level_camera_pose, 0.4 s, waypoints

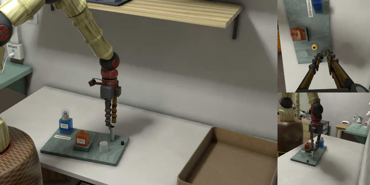R -102 875 1499, 0 100 -1, 29 1 96, 23. Camera 990, 1 44 90, 100 -3 0
R475719625500600499529501596023

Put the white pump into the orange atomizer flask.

R475720625501600501529499596023
